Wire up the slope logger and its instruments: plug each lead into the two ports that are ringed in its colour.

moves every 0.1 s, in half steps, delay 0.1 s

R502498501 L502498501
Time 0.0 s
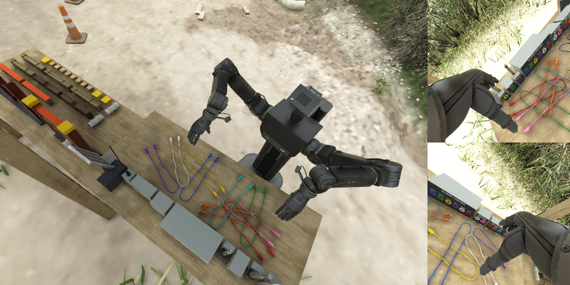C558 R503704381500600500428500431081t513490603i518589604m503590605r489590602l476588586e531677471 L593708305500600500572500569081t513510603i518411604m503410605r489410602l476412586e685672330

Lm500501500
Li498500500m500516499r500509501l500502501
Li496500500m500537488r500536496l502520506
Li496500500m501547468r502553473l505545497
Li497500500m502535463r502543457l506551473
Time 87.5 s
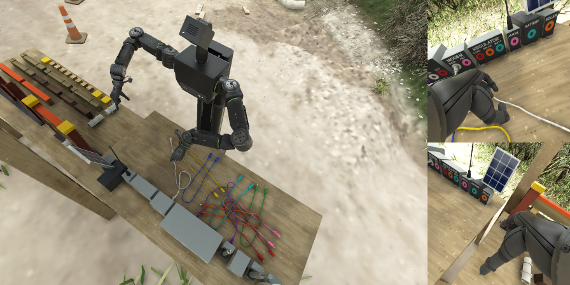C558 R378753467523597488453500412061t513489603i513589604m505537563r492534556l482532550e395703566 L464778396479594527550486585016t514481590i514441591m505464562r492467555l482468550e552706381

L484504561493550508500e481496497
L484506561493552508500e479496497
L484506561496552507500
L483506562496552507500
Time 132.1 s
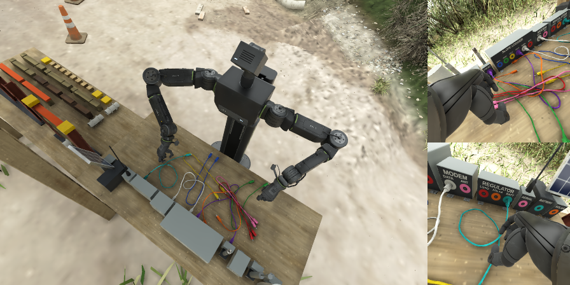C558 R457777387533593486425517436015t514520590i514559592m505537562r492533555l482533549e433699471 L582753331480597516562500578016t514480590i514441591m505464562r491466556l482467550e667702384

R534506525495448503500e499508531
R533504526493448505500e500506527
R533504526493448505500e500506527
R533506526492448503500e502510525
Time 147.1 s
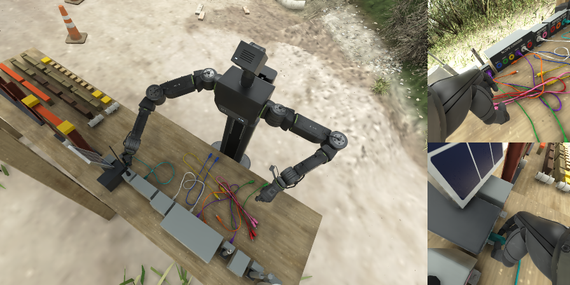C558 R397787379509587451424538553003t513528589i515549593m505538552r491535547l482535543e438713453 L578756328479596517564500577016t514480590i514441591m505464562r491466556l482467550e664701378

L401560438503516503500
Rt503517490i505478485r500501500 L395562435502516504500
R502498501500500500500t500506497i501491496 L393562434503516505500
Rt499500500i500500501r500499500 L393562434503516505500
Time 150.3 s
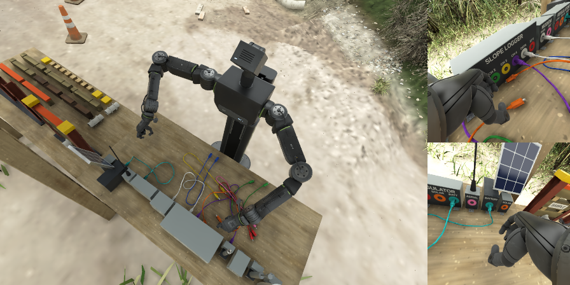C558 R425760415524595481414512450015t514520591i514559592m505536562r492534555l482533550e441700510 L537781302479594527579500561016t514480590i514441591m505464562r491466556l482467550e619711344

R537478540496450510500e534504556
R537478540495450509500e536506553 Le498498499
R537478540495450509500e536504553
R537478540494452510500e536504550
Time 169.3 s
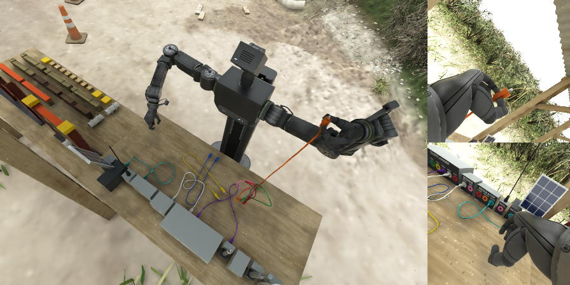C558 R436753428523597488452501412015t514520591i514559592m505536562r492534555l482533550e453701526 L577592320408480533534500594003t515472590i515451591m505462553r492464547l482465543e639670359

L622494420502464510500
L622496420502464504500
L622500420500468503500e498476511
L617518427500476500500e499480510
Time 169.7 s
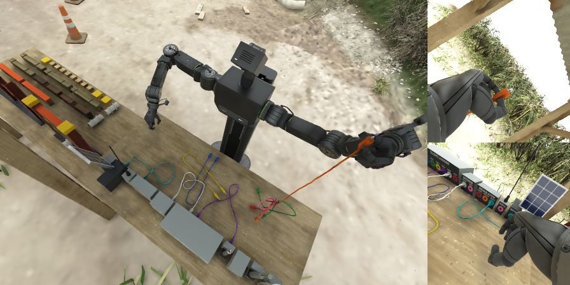C558 R436753428523597488452500412015t514520591i514559592m505536562r492534555l482533550e453701526 L596592306405474516516500599003t515472590i515451591m505462553r492464547l482465543e640669360

L606542439501482498500
L573578465500488494500
L535606493499494492500
L492622522499498483500
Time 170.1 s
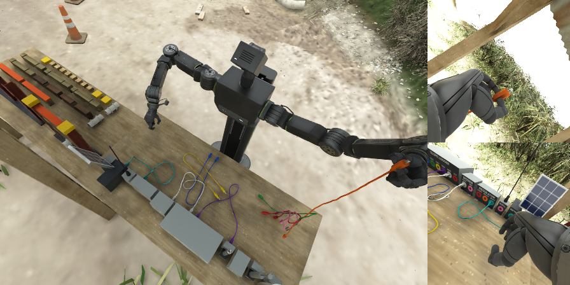C558 R436753428523597488452500412015t514520591i514559592m505536562r492534555l482533550e453701526 L611599297403475506507500600003t515472590i515451591m505462553r492464547l482465543e645674361

L460622540498500475500
L436616553498500466500
L420610558496500459500
L414606560497502455500
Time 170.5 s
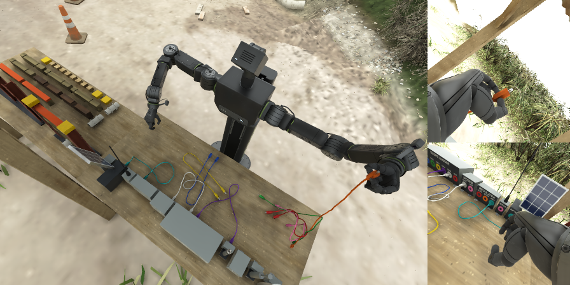C558 R436753428523597488452501412015t514520591i514559592m505536562r492534555l482533550e453701526 L606618301401488505505500600003t515472590i515451591m505462553r492464547l482465543e655688367

L412606559498502451500
L413604557496502449500
L413604557498502448500
L413604557495502448500
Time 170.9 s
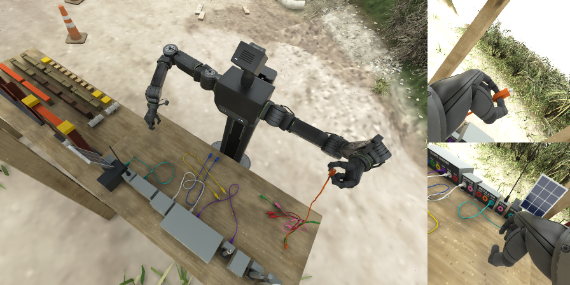C558 R436753428523597488452501412015t514520591i514559592m505536562r492534555l482533550e453701526 L592636310401513505505500600003t515472590i515451591m505462553r492464547l482465543e659692371

L413604557496502449500
L413604557496502449500
L415604558496500449500
L416606557496500449500
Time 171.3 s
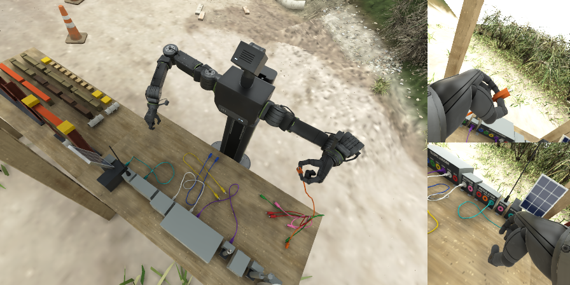C558 R436753428523597488452501412015t514520591i514559592m505536562r492534555l482533550e453701526 L578654318408540505506500600003t515472590i515451591m505462553r492464547l482465543e659693371

L420608555498502451500
L427614551500504455500
L435620544503506457500
L445626539504506461500
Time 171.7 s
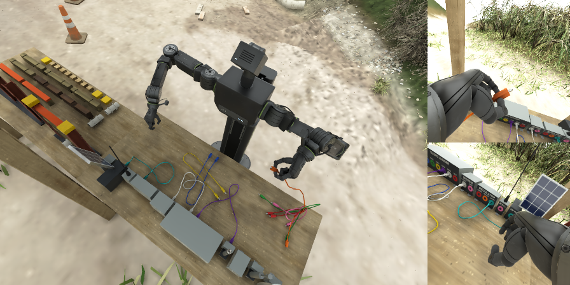C558 R436753428523597488452501412015t514520591i514559592m505536562r492534555l482533550e453701526 L566672326422562505506499600003t515472590i515451591m505462553r492464547l482465543e657692368

L453632533507508464500
L460634531509510468500
L462638528511510469500
L462638528511508469500e480500480
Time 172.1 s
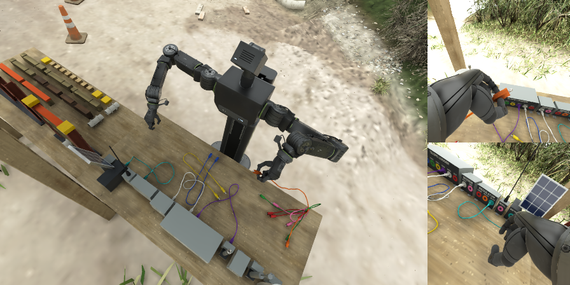C558 R436753428523597488452501412015t514520591i514559592m505536562r492534555l482533550e453701526 L558693332435576511510494599003t515472590i515451591m505462553r492464547l482465543e655693366

L464640527510506467500e470496471
L465638528509502465500e459496462
L465636528506500463500e448498453
L468620525503498466500e444496452
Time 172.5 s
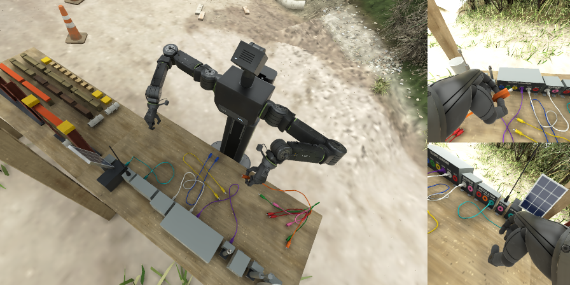C558 R436753428523597488452501412015t514520591i514559592m505536562r492534555l482533550e453701526 L553716336450585518511486598003t515472590i515451591m505462553r492464547l482465543e650693360

L473602522502498470500
L480578517501498477500
L487558512502498483500
L492534509501498490500
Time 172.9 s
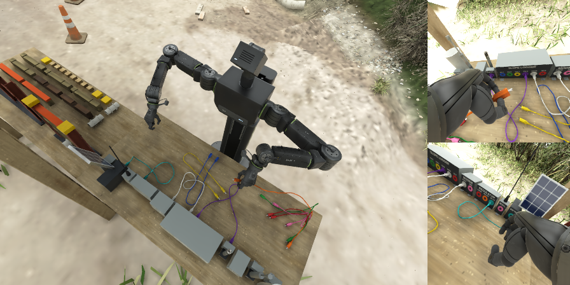C558 R436753428523597488452501412015t514520591i514559592m505536562r492534555l482533550e453701526 L549732339464591519508483598003t515472590i515451591m505462553r492464547l482465543e642693354

L498516506
hold
hold
hold
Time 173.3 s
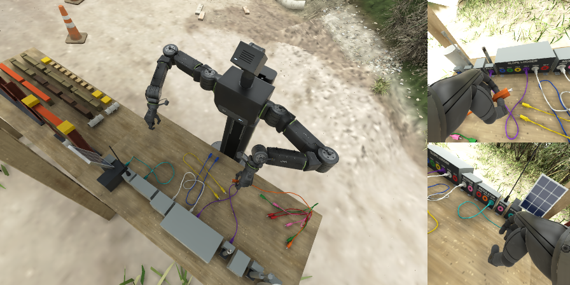C558 R436753428523597488452500412015t514520591i514559592m505536562r492534555l482533550e453701526 L548736340467593519506482598003t515472590i515451591m505462553r492464547l482465543e640693353

hold
hold
hold
L500498500
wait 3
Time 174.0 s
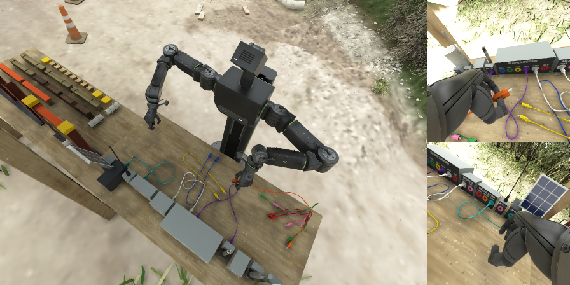C558 R436753428523597488452501412015t514520591i514559592m505536562r492534555l482533550e453701526 L548736339467592519506482598003t515472590i515451591m505462553r492464547l482465543e640693353

hold
B500498500
B499491500
L502498501 B497480500
B496469500
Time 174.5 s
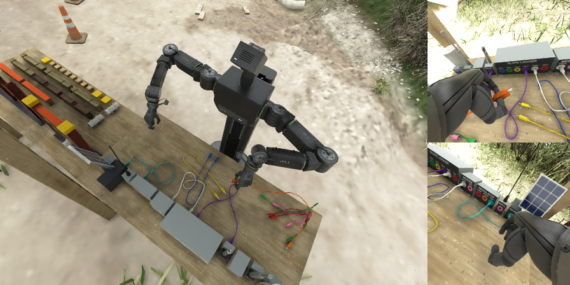C558 R434753429523597488452501412015t514520591i514559592m505536562r492534555l482533550e450701529 L546736341466592519506482598003t515472590i515451591m505462553r492464547l482465543e637693355

B495459500
B494451500
B492444500
B492439499
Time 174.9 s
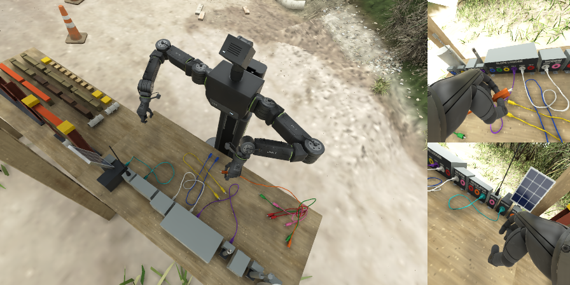C558 R419753443523597488452501412015t514520591i514559592m505536562r492534555l482533550e435701542 L530735354467592519506482598003t515472590i515451591m505462553r492464547l482465543e623693368

B492436499
B492435500
B491435500
B492437500
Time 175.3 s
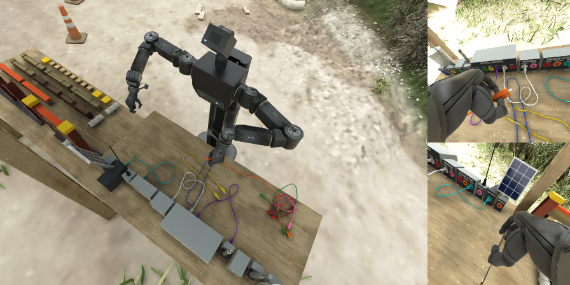C558 R398753461523597488452501412015t514520591i514559592m505536562r492534555l482533550e415701559 L510735372467593519506482598003t515472590i515451591m505462553r492464547l482465543e602693386

B492441500
B493447500
B494454499
B496463499
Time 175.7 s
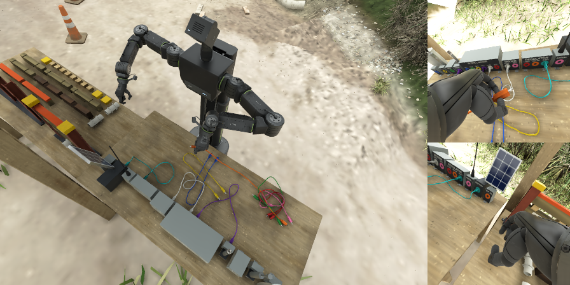C558 R381753476523597488452500412015t514520591i514559592m505536562r492534555l482533550e398701574 L492735387467593518506483598003t515472590i515451591m505462553r492464547l482465543e585693401

B497473500
B498484500
hold
R507496498
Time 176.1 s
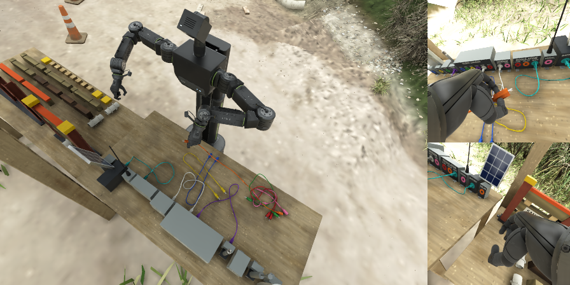C558 R375753481523597488452500412015t514520591i514559592m505536562r492534555l482533550e392701579 L486735392467593519506483598003t515472590i515451591m505462553r492464547l482465543e579693406

hold
hold
hold
hold
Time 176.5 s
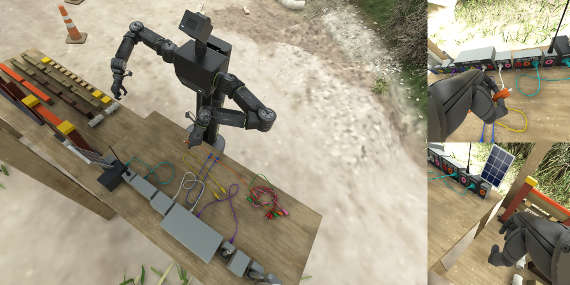C558 R375753481523597488452501412015t514520591i514559592m505536562r492534555l482533550e392701579 L487736392467592519507482598003t515472590i515451591m505462553r492464547l482465543e579693405

hold
hold
L490512494501492498500
L476526487503482500500t504479489e459496477
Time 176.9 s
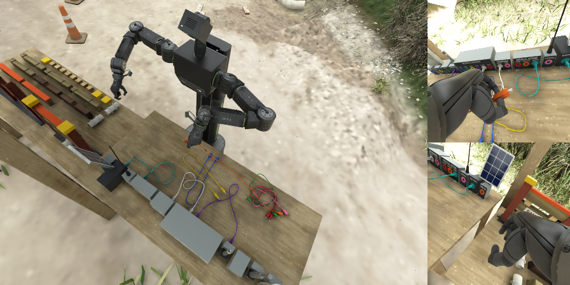C558 R375753481523597488452500412015t514520591i514559592m505536562r492534555l482533550e392701579 L486736392467592519506482598003t515472590i515451591m505462553r492464547l482465543e579693405

L456544478507470498500e431484464
L441556470507462498500e409474458
L432566465508456497500e389464457
L429570462508452497500e378468460
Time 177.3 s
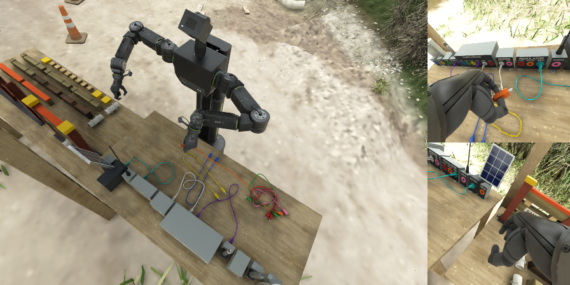C558 R375753481523597488452501412015t514520591i514559592m505536562r492534555l482533550e392701579 L478744387465592517488478597003t516473590i515451591m505462553r492464547l482465543e566690399

L429570462508450499500e373466469
L429570462508450499500e372472476
L431570461507450501500e374490483
L429570460507452501500
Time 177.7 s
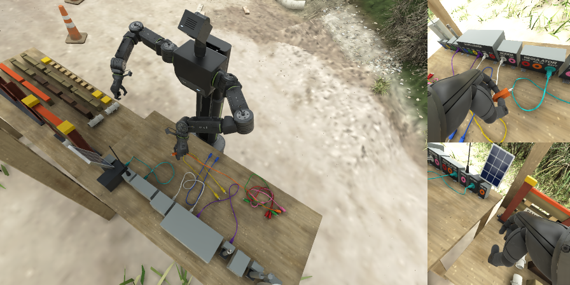C558 R375753481523597488452501412015t514520591i514559592m505536562r492534555l482533550e392701579 L468754382462592512466474590003t516473590i515451591m505462553r492464547l482465543e552686395

L428572461509452502500
L428572461509452502500
L428572461510450504500
L429572462509450505500
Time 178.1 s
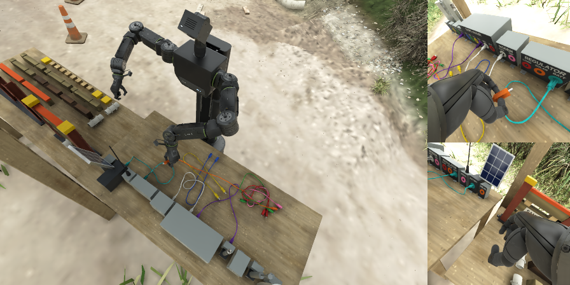C558 R375753481523597488452501412015t514520591i514559592m505536562r492534555l482533550e392701580 L455767374459591506441469575003t516473590i515451591m505462553r492464547l482465543e529692393

L432576462509450505500
L438578462508452507500e404564525
L452574464506458505500
L465568467505468504500
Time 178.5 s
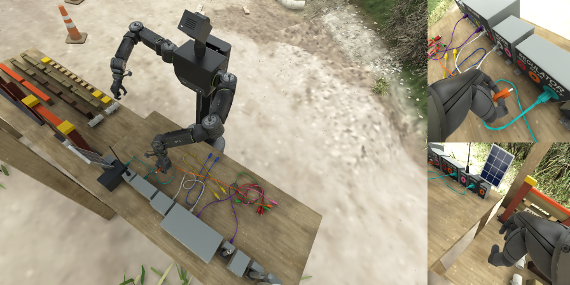C558 R375753481523597488452500412015t514520591i514559592m505536562r492534555l482533550e392701580 L444779367457590499425465556003t516473590i515451591m505462553r492464547l482465543e514702396

L477556472503480503500
L483544477
L489528482500496503500
L492514485
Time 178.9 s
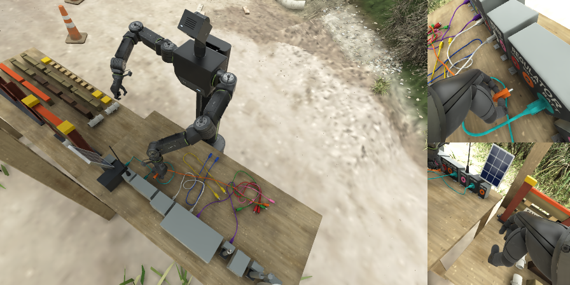C558 R375753481523597488452500412015t514520591i514559592m505536562r492534555l482533550e392701580 L441787363456590497421463549003t516473590i515451591m505462553r492464547l482465543e506709400

hold
hold
hold
hold
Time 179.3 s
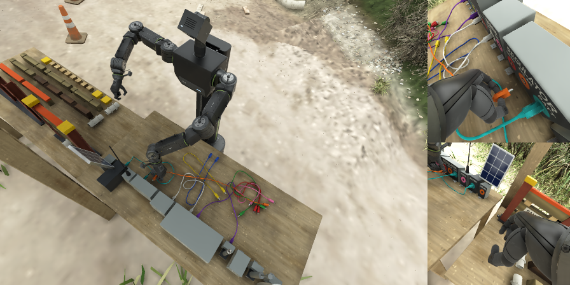C558 R375753481523597488452500412015t514520591i514559592m505536562r492534555l482533550e392701580 L440787362455589496421463549003t516473590i515451591m505462553r492464547l482465543e506710400

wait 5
L500498494499500502500
L496498486496502502500
L494498479495502503500
L494500476495502503500
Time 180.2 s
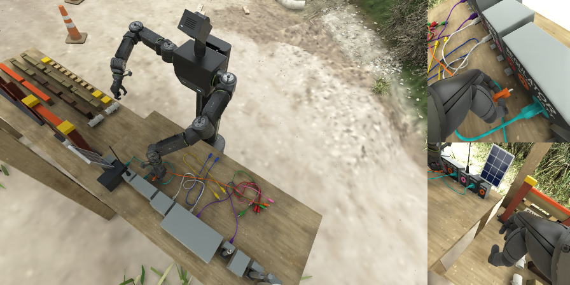C558 R375753481523597488452500412015t514520591i514559592m505536562r492534555l482533550e392701580 L439787360455589496421463549003t516473590i515451591m505462553r492464547l482465543e505710401

L494500479
L494500482
L495498488
L494498489
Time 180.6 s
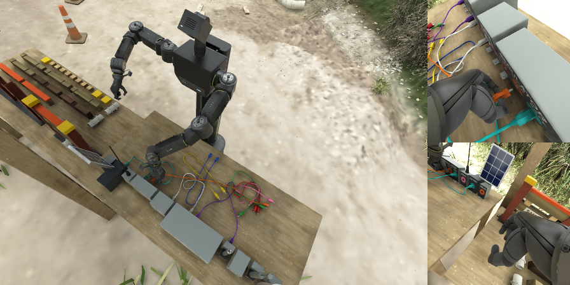C558 R375753481523597488452501412015t514520591i514559592m505536562r492534555l482533550e392701580 L438788357454589494422463551003t516473590i515451591m505462553r492464547l482465543e503712402

L495498490
L495498490
hold
hold
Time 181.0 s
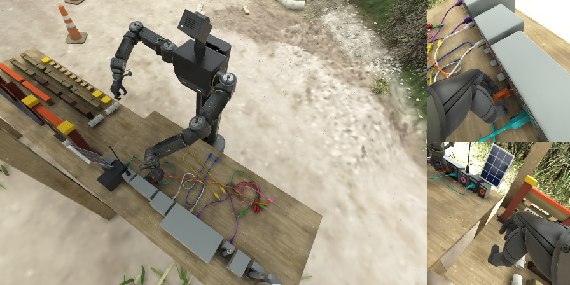C558 R375753481523597488452500412015t514520591i514559592m505536562r492534555l482533550e392701580 L437787355454589494422463551003t516473590i515451591m505462553r492464547l482465543e501713403

hold
hold
hold
L498498496
L497498495
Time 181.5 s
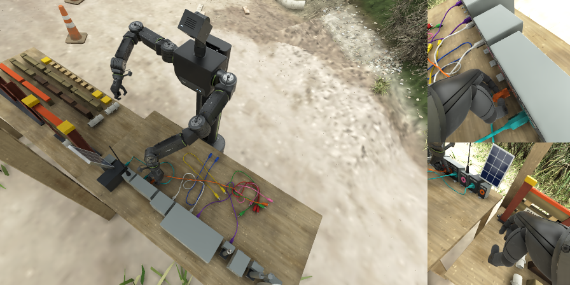C558 R375753481523597488452500412015t514520591i514559592m505536562r492534555l482533550e392701580 L437787355454589494422463551003t515473590i515451591m505462553r492464547l482465543e501713403

L494498492
L492498491
L491498489
L489498488
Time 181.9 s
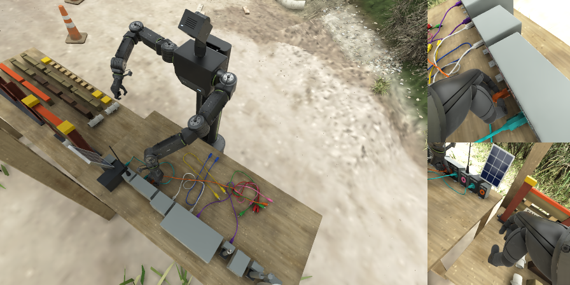C558 R375753481523597488452500412015t514520591i514559592m505536562r492534555l482533550e392701579 L436787354454589494422463550003t514472589i515451591m505462553r492464547l482465543e499714404

L489498485
L489498485
L489498491t504478487i505521485
hold
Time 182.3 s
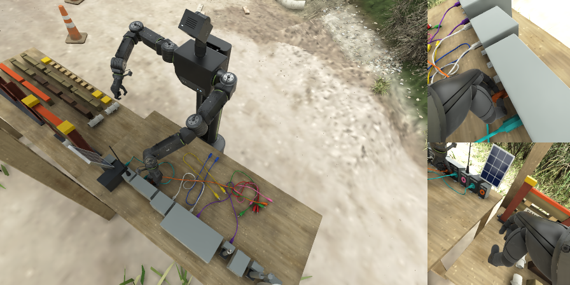C558 R375753481523597488452500412015t514520591i514559592m505536562r492534555l482533550e392701579 L435787353454589494422463550003t513472589i515450591m505462553r492464547l482465543e496715406

hold
hold
hold
R519506482 L500498497
R538512462 L503500500
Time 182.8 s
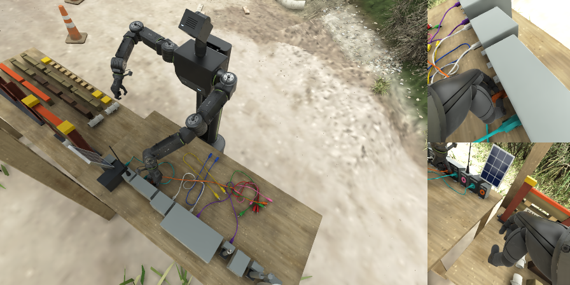C558 R376753481523597488452500412015t514520591i514559592m505536562r492534555l482533550e392701579 L435787353454589494422463550003t512471589i515450591m505462553r492464547l482465543e496715406

R565520432502500501500 L506500502
R583524410 L506500505
R596526398502502504500
R602528392 Lt503483490i504517489
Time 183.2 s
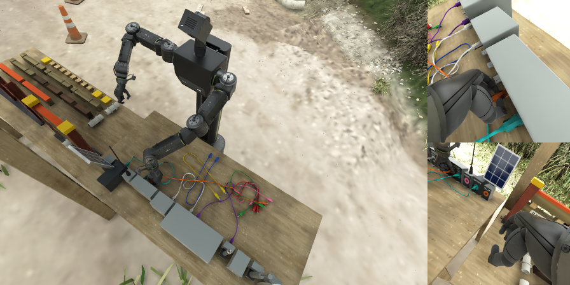C558 R385756471522597489452501413015t514520591i514559592m505536562r492534555l482533550e384700568 L436787353454588494422463550003t514472589i515450591m505462553r492464547l481465543e498714405

R606528393 Lt500494497i501507497
R607528395500502503500e442512338 L502500501t499500500i500500501
R610528397e455516329 Lt500501500i500499500
R615528401500502503500e469518322 L502500501t500501500i500499500
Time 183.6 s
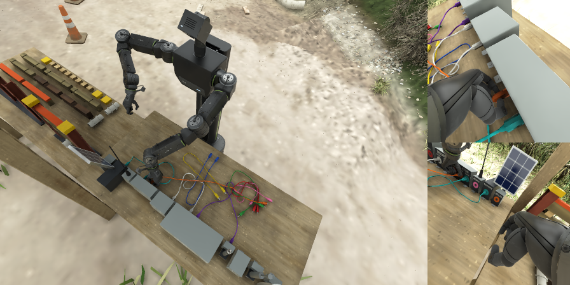C558 R401761454521597490451501413015t514520591i514559592m505536562r492534555l482533550e374702544 L436787353454589494422463551005t514473590i515449592m505462553r492464547l482465543e499714404

R620528408 Lt500502500i500498500
R624530415500502503500 L504496501t499505500i499495499m500500501r500501501l500500501
R629530424 L506484505t500505500i499495499m500501505r500502503
R636528432499502504500e538548331 L508466509t501502501m500500505r500502505l501502504
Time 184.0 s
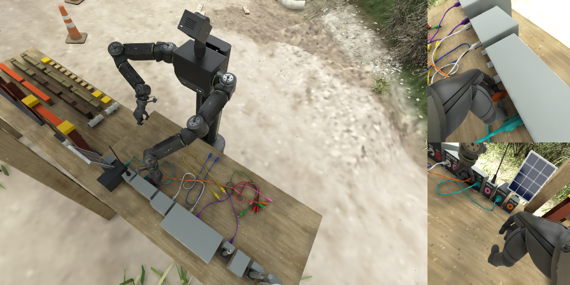C558 R419766440519598490450501413015t514520591i514559592m505536562r492534555l482533550e374707517 L435787353454589494422463551011t513477590i515445591m505463554r492465548l481465543e499713404

R639528441e553534332 L517446523i500499501m500500505l501503504e534454474
R644528447500500503500e570508328 L528432535500502500500t501502501i500498501m500500505l501502504e551436465
R644528453500500503500e586484328 L545428549498510499500t500502500i500498500r500500502l500500503
R646528457e604466331 L561434558500518497500
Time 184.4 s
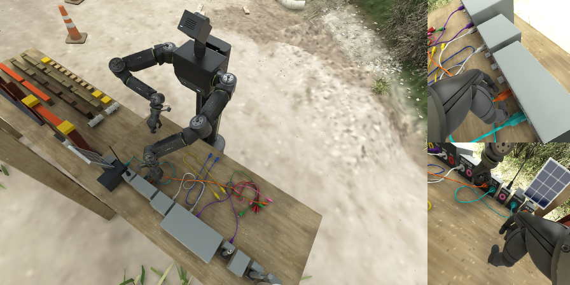C558 R441771430518598490449500414015t514520591i514559592m505536562r492534555l482533550e384710490 L438779356454588494422463551014t514479591i514442592m505463561r492466552l482467548e507704399

R646528460500502503500e623460340 L572448554497530495500m500500501r500500502l500500502
R642528462502502504500e633468359 L577458546497538492500r500500502
R627524467e623490392 L580468535495546490500
R607520471e602508425 L583474530495548490500
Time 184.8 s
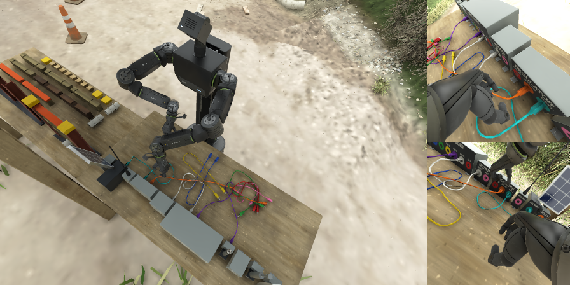C558 R463776424516598491449500414015t514520591i514559592m505536562r492534555l482533550e403705467 L448771364455590499430466563015t514480590i514441591m505463562r492466555l482467550e522695394

R581514477 L584478525492550491500
R560510483500500500500 L583480524492550491500
R535506490 L583478524491550492500
L581478523491550492500
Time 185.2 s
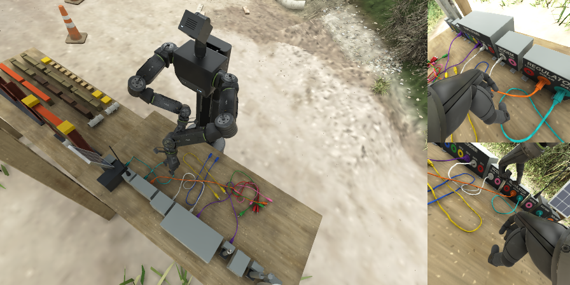C558 R476779420515599491448500414015t514520591i514559592m505536562r492534555l482533550e414708460 L462768368461592506448472581016t514480590i514441591m505463562r492466555l482467550e538691393

L581478523492550493500
L581480523492548493500
L581478523491548495500
L583480524490548496500e613510529
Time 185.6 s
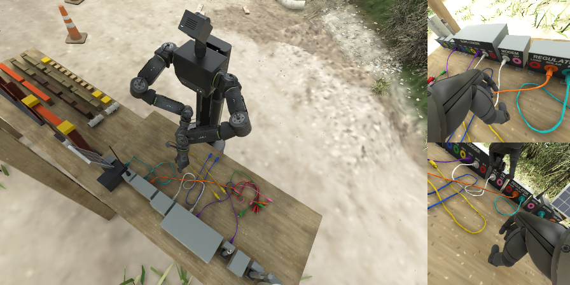C558 R478779419515599491448500414015t514520591i514559592m505536562r492534555l482533550e415708460 L475765372466593512471478593016t514480590i514441591m505463562r492466555l482467550e554689395

L581478523489548498500e616516537
L581478523489548498500e619528545
L581478523489550498500e619532555
L581478523489550498500
